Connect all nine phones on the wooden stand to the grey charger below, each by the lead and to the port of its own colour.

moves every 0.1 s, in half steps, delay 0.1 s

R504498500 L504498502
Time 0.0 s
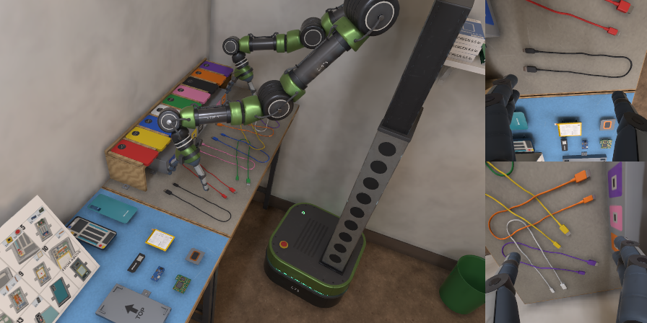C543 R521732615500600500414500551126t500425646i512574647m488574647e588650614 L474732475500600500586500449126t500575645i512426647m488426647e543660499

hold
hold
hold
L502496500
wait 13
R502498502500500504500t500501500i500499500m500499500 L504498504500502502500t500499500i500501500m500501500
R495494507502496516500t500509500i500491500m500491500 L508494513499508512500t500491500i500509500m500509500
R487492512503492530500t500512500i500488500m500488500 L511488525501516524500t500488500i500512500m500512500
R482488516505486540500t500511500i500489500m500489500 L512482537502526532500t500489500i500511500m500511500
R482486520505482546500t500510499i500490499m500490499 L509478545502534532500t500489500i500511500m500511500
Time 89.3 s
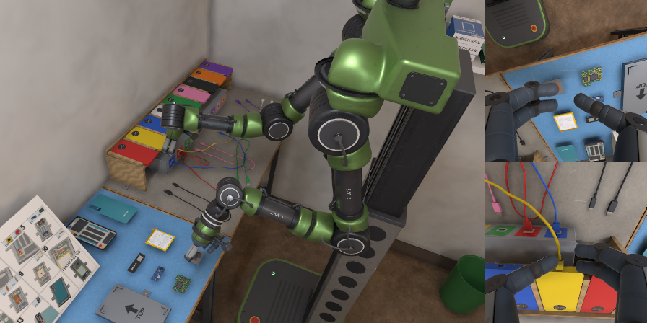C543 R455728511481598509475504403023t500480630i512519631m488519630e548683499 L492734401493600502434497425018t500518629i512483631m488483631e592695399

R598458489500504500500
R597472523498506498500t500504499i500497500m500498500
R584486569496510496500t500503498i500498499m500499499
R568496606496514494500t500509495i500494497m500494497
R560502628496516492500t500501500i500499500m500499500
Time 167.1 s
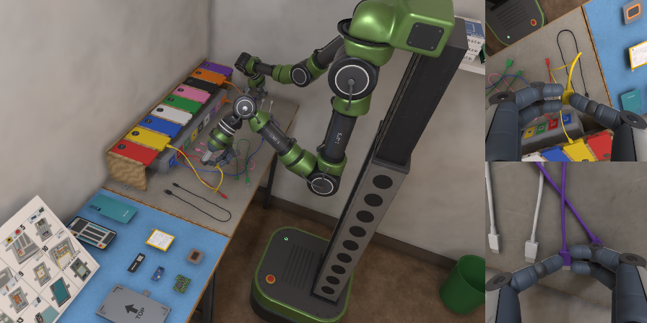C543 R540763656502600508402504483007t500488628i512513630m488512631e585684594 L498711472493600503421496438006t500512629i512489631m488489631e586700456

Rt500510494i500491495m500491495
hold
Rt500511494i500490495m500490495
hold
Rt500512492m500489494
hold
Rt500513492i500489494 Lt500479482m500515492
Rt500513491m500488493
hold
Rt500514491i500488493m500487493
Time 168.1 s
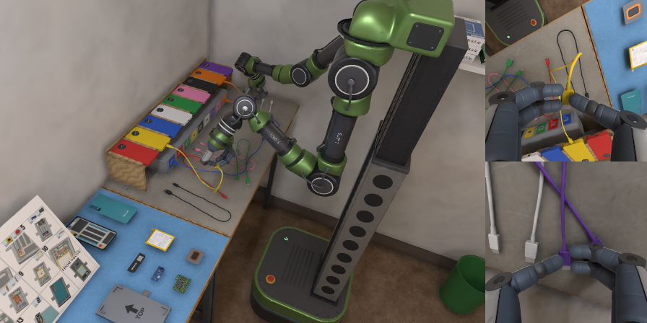C543 R540763656502600508402504483007t500488628i512513630m488512631e585684594 L498711472493600503421496438006t500512628i512488631m488488631e586700456

hold
Rt500515490i500487492m500486492 Lt500481485i500519487m500517490
hold
Rt500516489i500486492 Lt500483488i500520484m500519487
Lt500485491i500521483
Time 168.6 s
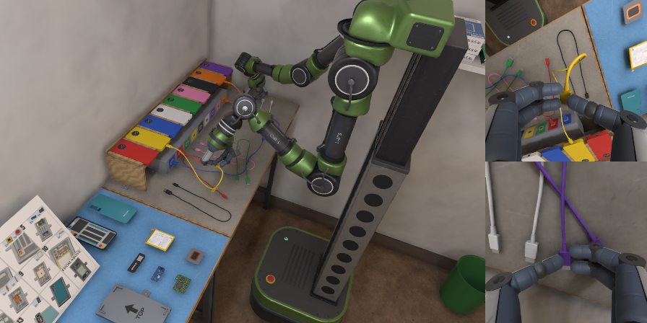C543 R540763656502600508402504483007t500488628i512513630m488512631e585684594 L498711472493600503421496438004t500507623i512486634m488486634e586700456

Rt500517488i500485491m500485491 Lt500494501i500523481m500521484
Lt500497504i500509496m500509495
Lt500497504i500508498
Rt500518487i500484490m500484490 Lt500496503i500508497m500508496
Lt500495500i500510494m500510494
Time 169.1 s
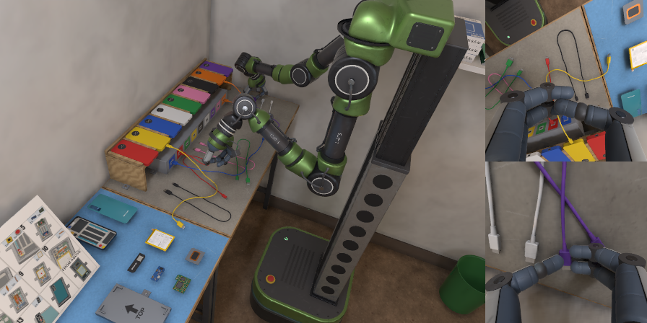C543 R540763656502600508402504483007t500488628i512513630m488512631e585684594 L498711472493600503421496438000t500495618i512500627m488500627e586700456

Lt500500504i500506497m500505497
Lt500505508i500501500m500501500
Lt500509510i500497502m500497502
Lt500510510i500496502m500496502
Lt500510509
hold
R502494496 Li500498500m500498500
R502476492500496500500
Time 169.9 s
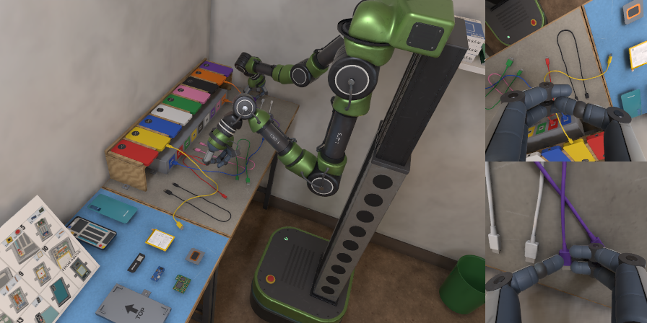C543 R540763656502600508402504483007t500488628i512513630m488512631e585685594 L498711472493600503421496438000t500496621i512498631m488498631e586700456

R502470492500494500500
hold
hold
hold
hold
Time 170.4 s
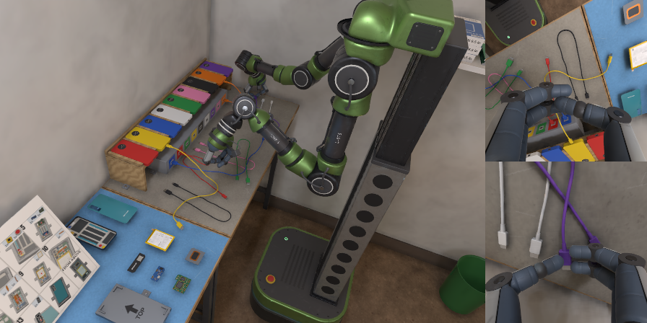C543 R540759655502600508402504480007t500488628i512512630m488512630e586686592 L498711472493600503421496438000t500496621i512498631m488498631e586700456

hold
hold
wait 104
R502480494500496500500
R502460488500492500500
R503440472500480500500
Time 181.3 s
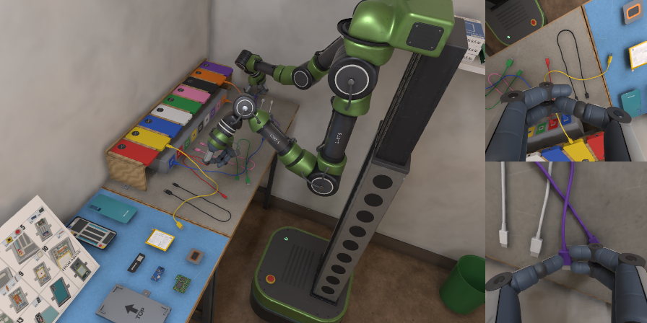C543 R540756655502600508403504477007t500488628i512512630m488512630e587687591 L498711473493600503421496438000t500496621i512498631m488498631e586700456

R501428454500468500500
R502428440500458500500
R500432432500452500500
R498442426500450500500
R495448422498450500500
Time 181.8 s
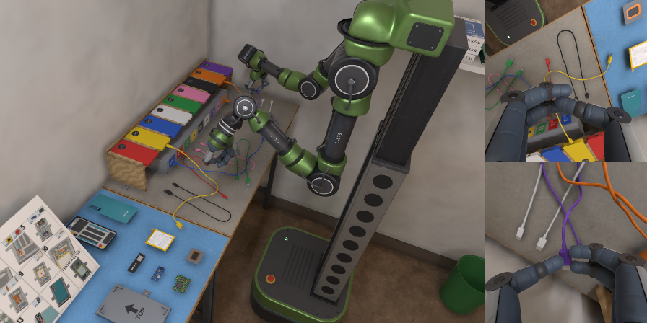C543 R540743644499600508412503452007t500488628i512512630m488512630e595693580 L498711472493600503421496438000t500496621i512498631m488498631e586700456

R489458418500450500500
R481466413500450500500
R471476405500450500500
R463486399500452500500
R451498392498452500500
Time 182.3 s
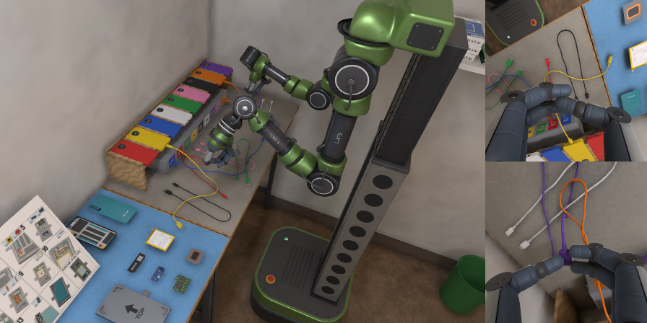C543 R535737625497600508435504425007t500488628i512512630m488512630e602697570 L498711472493600503421496438000t500496621i512498631m488498631e586700456

R438510390498454500500
R421524393498458500500
R409536403500464500500
R397546421500472500500
R392556442500480498500
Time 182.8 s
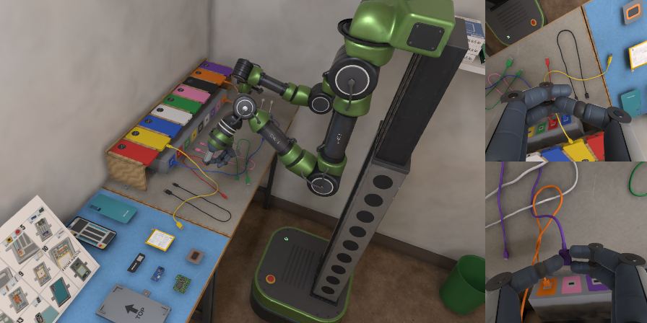C543 R519742605496600507458504409007t500488628i512512630m488512630e598696566 L498711472493600503421496438000t500496621i512498631m488498631e586700456

R391558472500488498500
R398558501500494496500
R415550517
R435538522
R463522515
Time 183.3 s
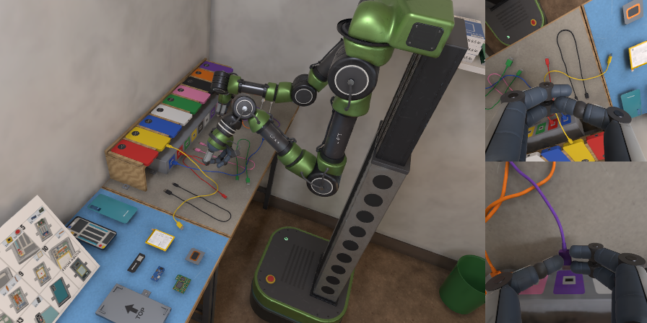C543 R499753603498600507464506407007t500488628i512512630m488512630e578688568 L498711472493600503421496438000t500496621i512498631m488498631e586700456

R484510507
hold
hold
hold
hold
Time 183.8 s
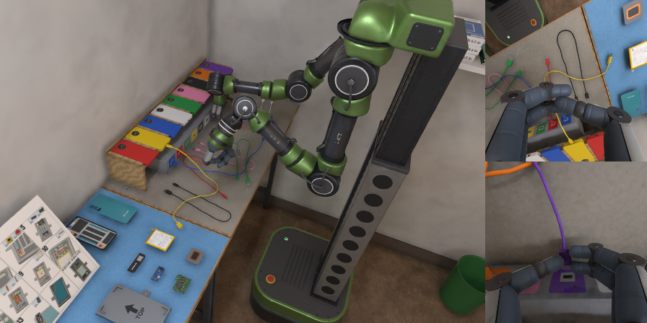C543 R496755604498600506464505407007t500488628i512512630m488512630e575686569 L498711472493600503421496438000t500496621i512498631m488498631e586700456

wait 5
R502498500
hold
hold
hold
R494498504502500498500
R486496506
R484496505504500498500
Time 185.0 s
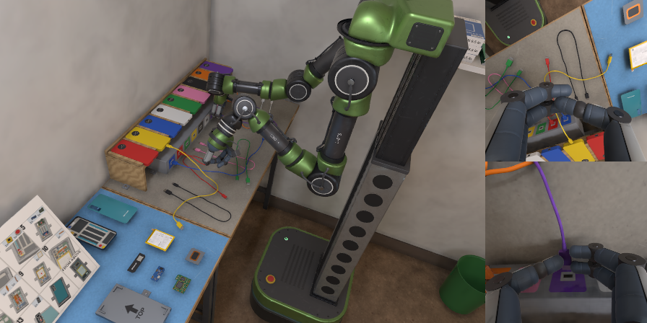C543 R495755605498600507464506407007t500488628i512512630m488512630e574685569 L498711472493600503421496438000t500496621i512498631m488498631e586700456

R486498506
R490500504
R490498504
R492498504
R492498504
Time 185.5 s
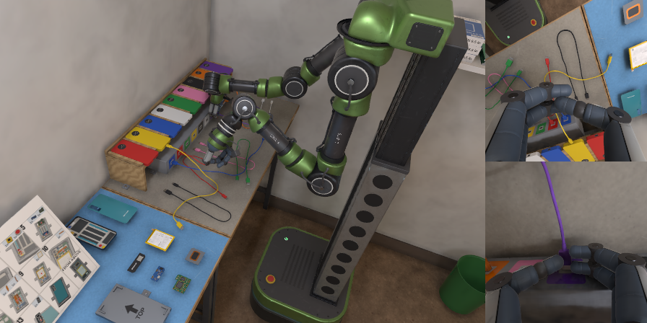C543 R493755606499600508464508407007t500488628i512512630m488512630e570683570 L498711472493600503421496438000t500496621i512498631m488498631e586700456

R490498506
R490498506
R490498506
hold
hold
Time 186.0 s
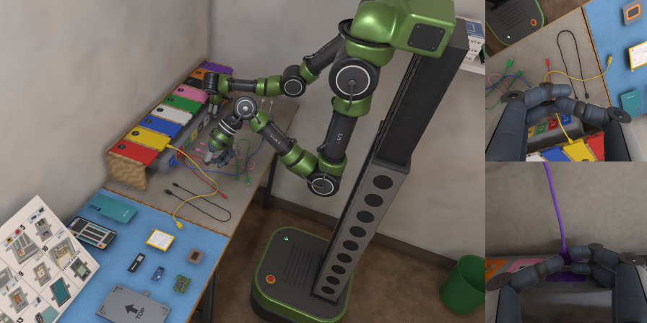C543 R492755606499600508464508407007t500488628i512512630m488512630e569682570 L498711472493600503421496438000t500496621i512498631m488498631e586700456

hold
hold
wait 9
R498498502t500511494i500490495m500490495
R502498500t500501500i500499500m500499500
Rt500499500i500501500m500501500
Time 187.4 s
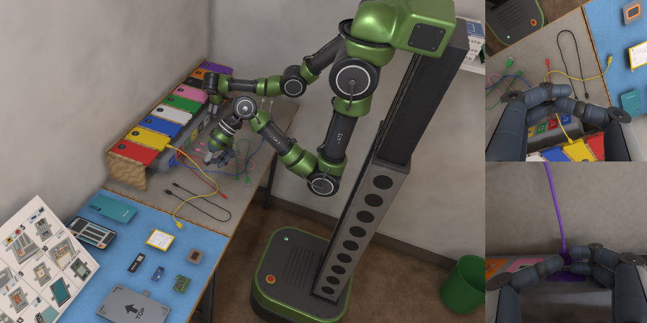C543 R492755606499600509464508407007t500488628i512512630m488512630e569682570 L498711472493600503421496438000t500496621i512498631m488498631e586700456

R504500500500500502500t500497500i500503500m500503500
R512500496502494510500
R520502493503486520500
R530502489505480528500m500503501
R532502489505478532500m500502500
